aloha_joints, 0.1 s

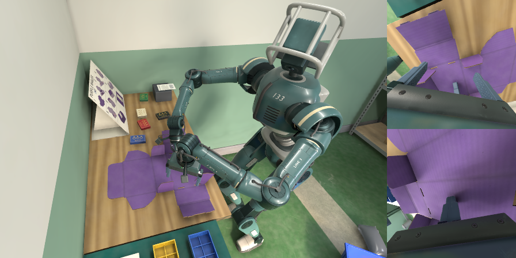R joints 79 26 -101 84 -81 49 -128, 495 -7 15, 3 49 -87, 0 -87 -49, 0. L joints 71 31 -66 86 77 -96 108, 519 134 108, 1 -13 -99, 84 -53 8, 110. Torso joints 363. Base. Camera 697 683 832, -27 -73 -63, -95 30 6
[1.237, 0.542, -1.152, 1.498, 1.343, -1.672, 1.882, 1.00, 1.383, 0.456, -1.755, 1.470, -1.419, 0.850, -2.234, 0.00, 0.363, 0.000, 0.000, 0.000]

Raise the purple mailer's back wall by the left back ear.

[1.256, 0.484, -1.162, 1.415, 1.308, -1.691, 2.006, 1.00, 1.359, 0.439, -1.770, 1.444, -1.420, 0.848, -2.246, 0.00, 0.362, 0.000, 0.000, 0.000]
